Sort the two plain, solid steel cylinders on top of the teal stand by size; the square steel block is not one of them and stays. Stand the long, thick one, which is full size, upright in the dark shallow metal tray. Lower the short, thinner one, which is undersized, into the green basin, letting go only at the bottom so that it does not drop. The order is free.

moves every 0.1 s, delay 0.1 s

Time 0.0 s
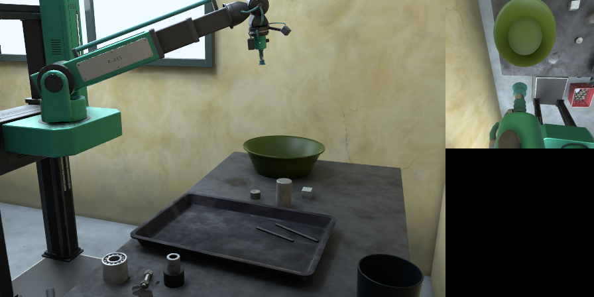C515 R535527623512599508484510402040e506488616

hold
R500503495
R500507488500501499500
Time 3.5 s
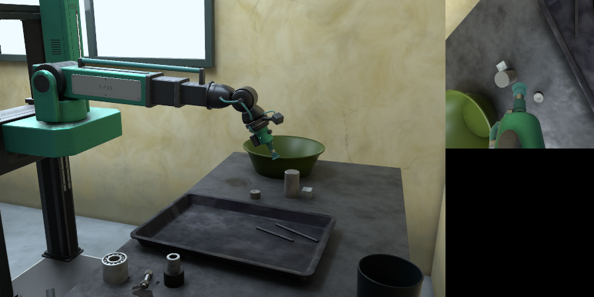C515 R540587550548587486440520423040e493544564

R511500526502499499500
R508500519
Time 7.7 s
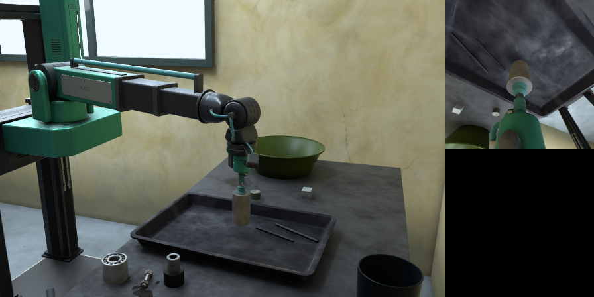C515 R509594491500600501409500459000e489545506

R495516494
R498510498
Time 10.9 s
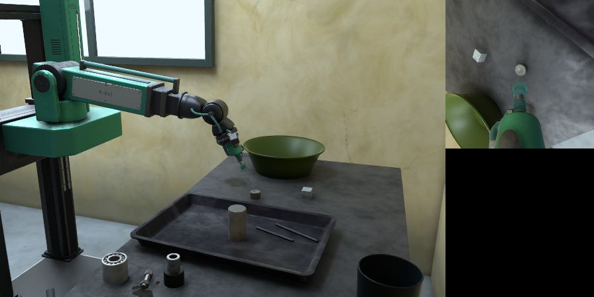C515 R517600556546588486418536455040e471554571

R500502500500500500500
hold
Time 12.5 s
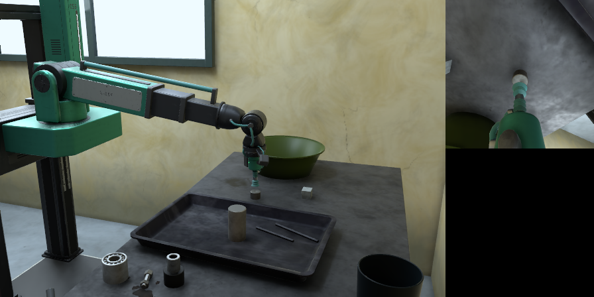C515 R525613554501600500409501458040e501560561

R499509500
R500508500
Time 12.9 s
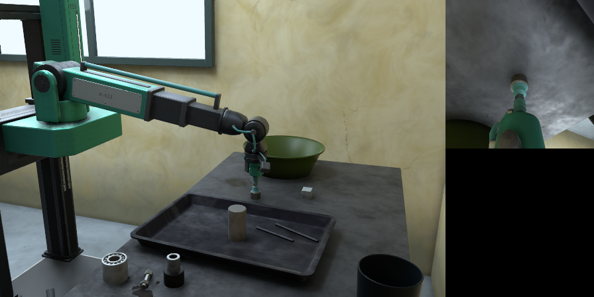C515 R525616554501600500409500458000e501563561

R500494501
R500485502
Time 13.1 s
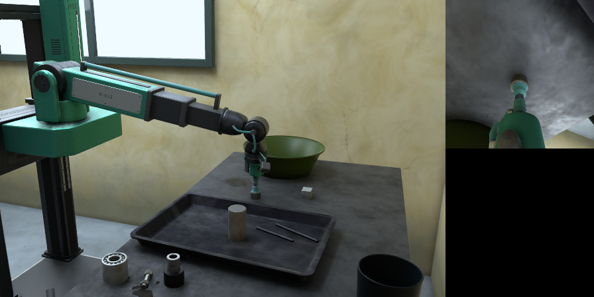C515 R525615554500600500409500458000e501562562

R502473505500499500500
R504464509500497500500
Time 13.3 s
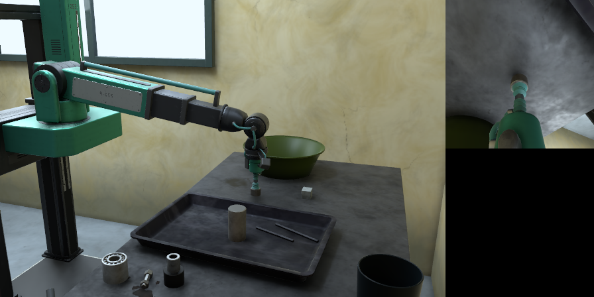C515 R525610555500600500410500457000e501558562

R508460517500495500500
R511458526500495500500
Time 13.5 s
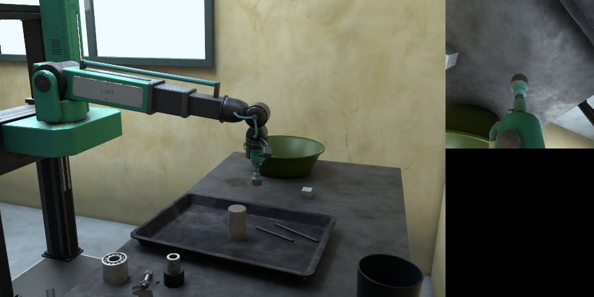C515 R526603557500600500411500455000e502554563

R514463533500494501500
R517470538500494500500
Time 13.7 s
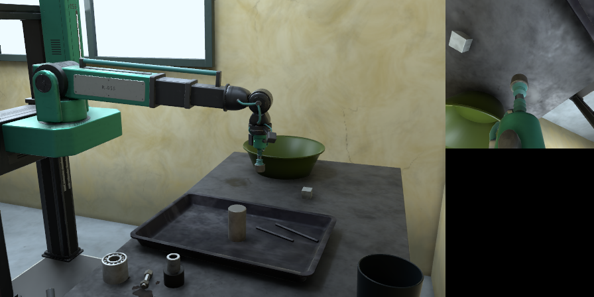C515 R530593565500600500413500450000e506544571

R519477543500493500500
R520483546501493500500
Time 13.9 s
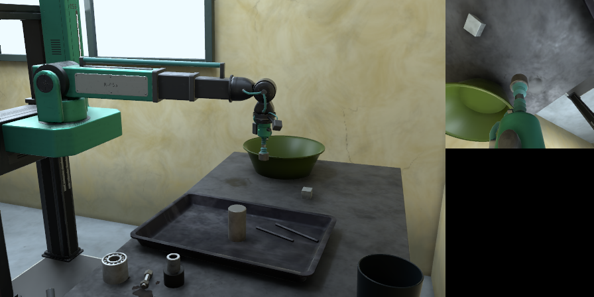C515 R534588574500600499416500446000e510539579

R521489547501493500500
R521496547500493500500
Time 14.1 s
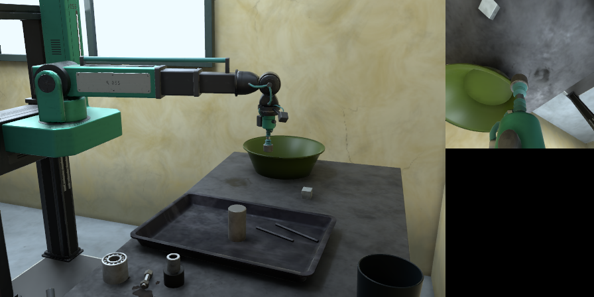C515 R539585585500600500419500442000e514537587

R520503547500493500500
R520509547501493500500
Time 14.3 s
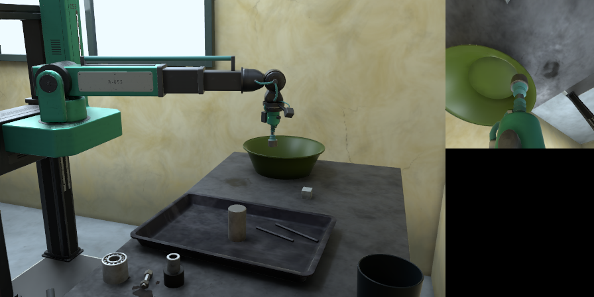C515 R544586595500600500422500437000e519537596

R519517545501493500500
R518524542500493500500
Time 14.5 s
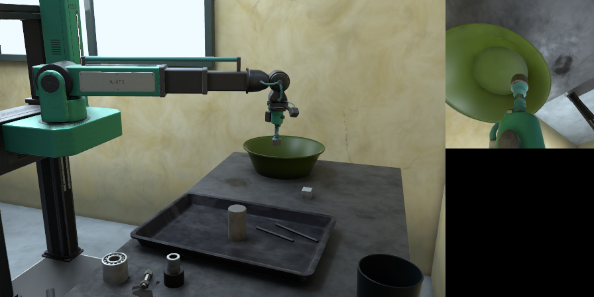C515 R548589604500600500425500433000e524540604

R516531537500494500500
R513537530500495500500
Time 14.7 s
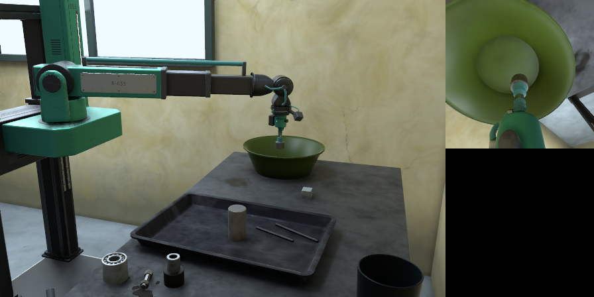C515 R552596613500600500429499430000e528546611

R510539521500495499500
R506537514500496499500
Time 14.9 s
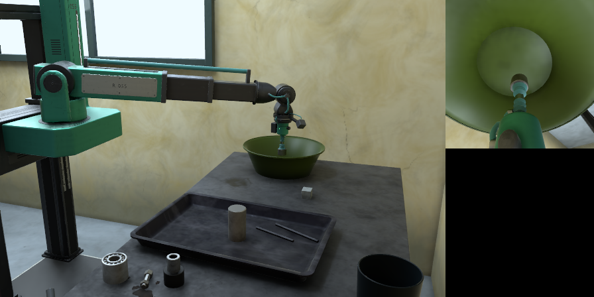C515 R555604618500600499431500427000e530553616

R503530507501498500500
R501520503
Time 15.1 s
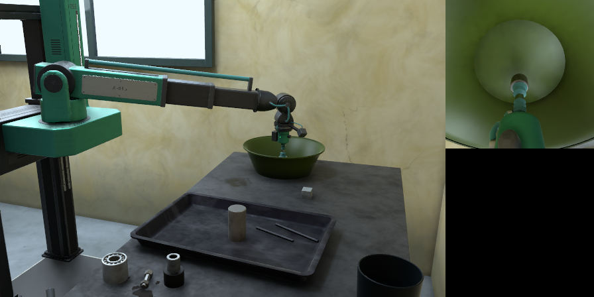C515 R555610619500600500433500426000e530557617

R500511501
R500506500
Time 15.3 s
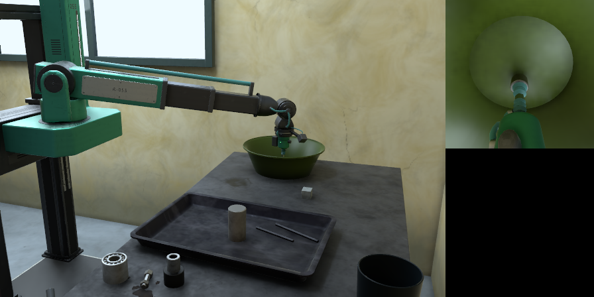C515 R556614620500600500433500426000e531562617

R500503500
hold
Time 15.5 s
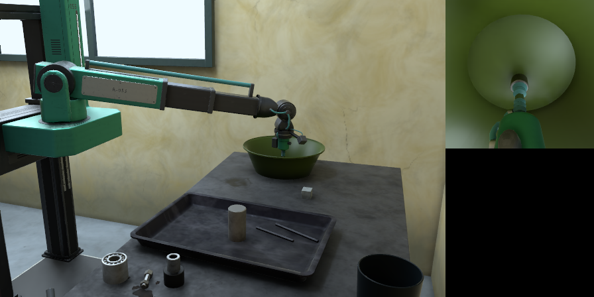C515 R556615620500600500433500426000e531563617

hold
R500501500500500500530
hold
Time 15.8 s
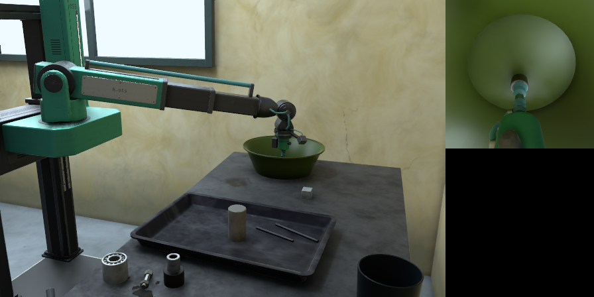C515 R556615620500600500433500426000e531563617

hold
hold
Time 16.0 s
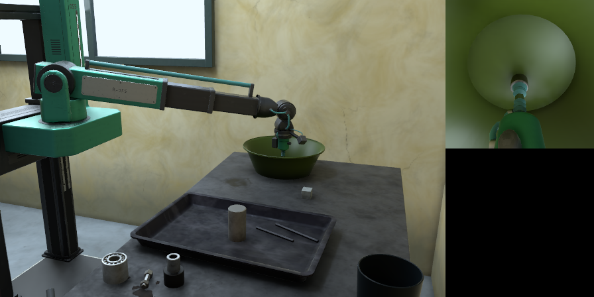C515 R556615620500600500433500426040e531563617

hold
hold
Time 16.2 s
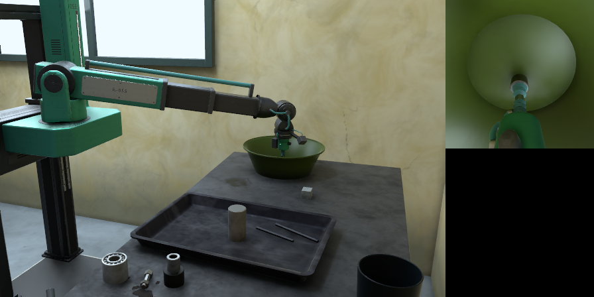C515 R556615620500600500433500426040e531563617

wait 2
R500493499
R499484499
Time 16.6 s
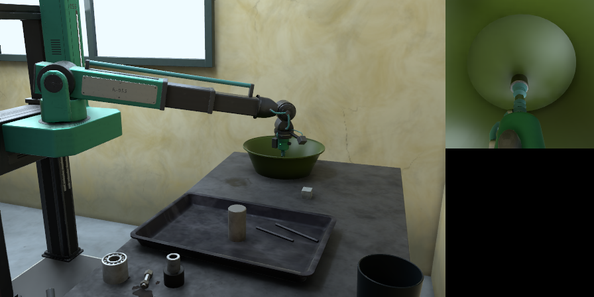C515 R556615620500600500433500426040e531562617

R496474500500500496500
R494467500501500492500
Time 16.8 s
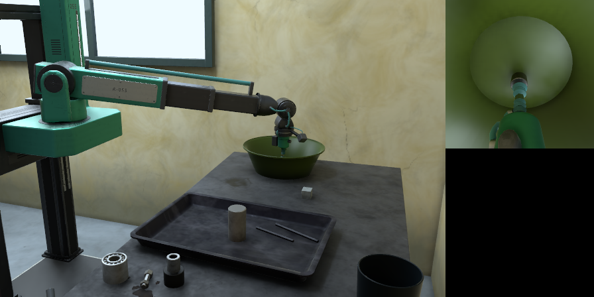C515 R555612620500600500433500426040e531560617

R491462499502500488500
R489460498502500485500
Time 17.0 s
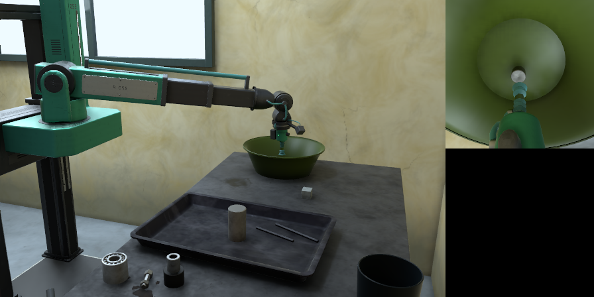C515 R554603620508600501433506426040e523550616

R486460498502500484500
R485460498502500483500
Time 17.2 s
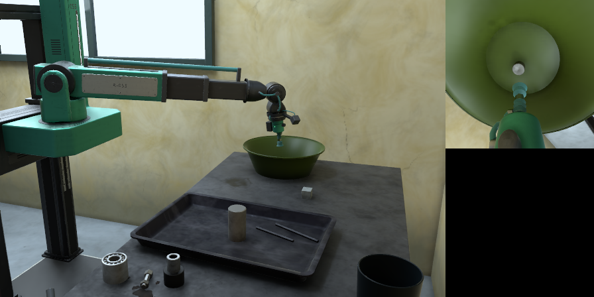C515 R551594619520598502434515426040e514544616

R485464498502500485500
R485468498502500487500
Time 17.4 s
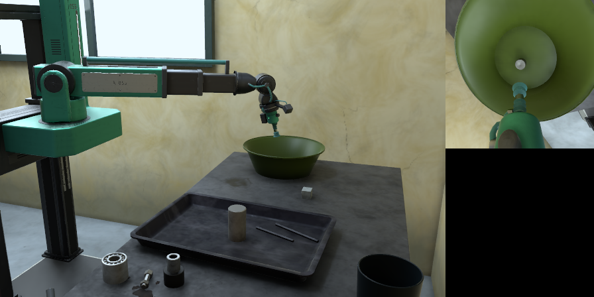C515 R549588619529596503436522426040e510541615

R488475498501500491500
R492484499501500495500
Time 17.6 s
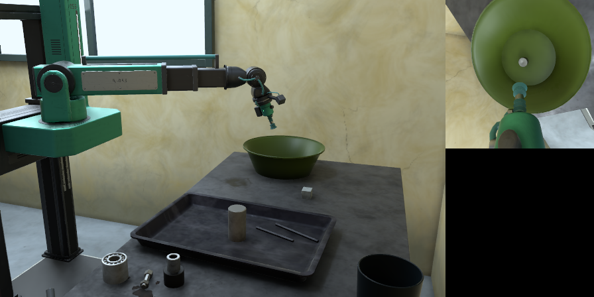C515 R545581619538592504438529427040e502536614

R497492500
R499498500500500499500
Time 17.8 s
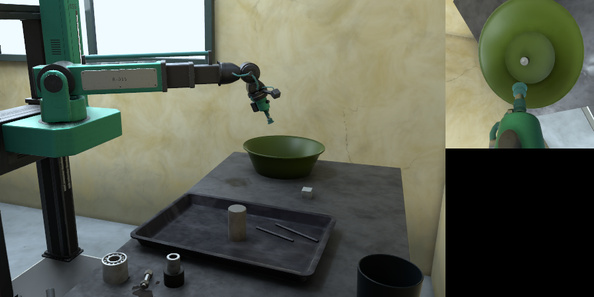C515 R543577618542591504440531427040e498534614

hold
hold
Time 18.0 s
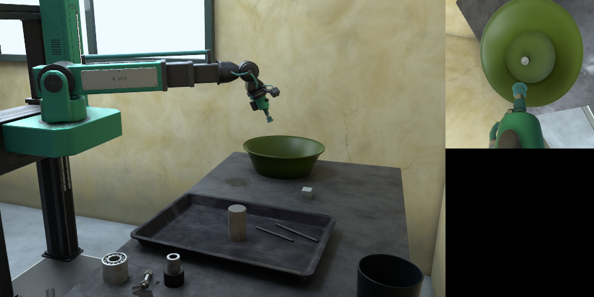C515 R543576618543590504440532427040e498533614

hold
hold
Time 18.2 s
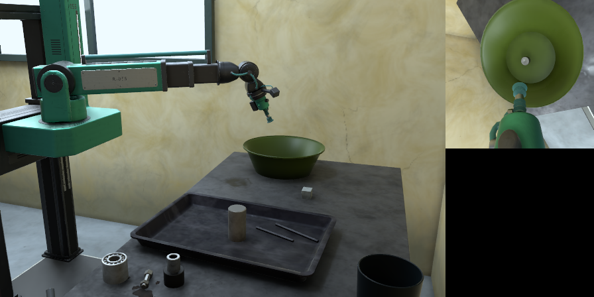C515 R543576619543590504440532427040e498533614

hold
hold
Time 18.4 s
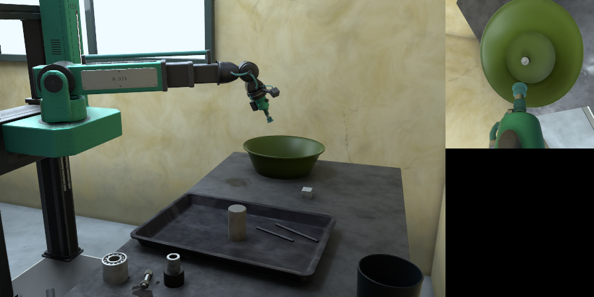C515 R543576619543590504440532427040e498533614

hold
hold
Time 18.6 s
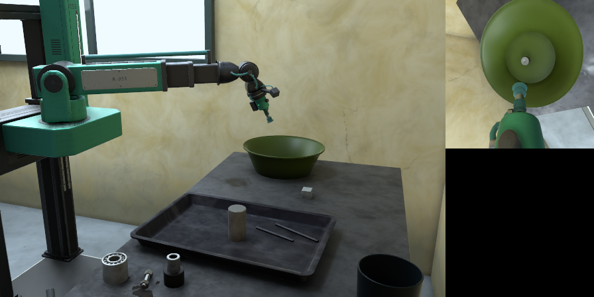C515 R543576619543590504440532427040e498533614

hold
hold
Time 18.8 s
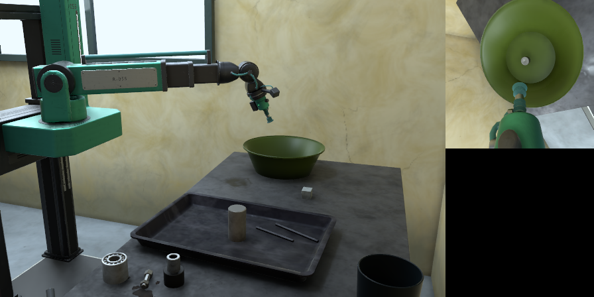C515 R543576619543590504440532427040e498533614

done
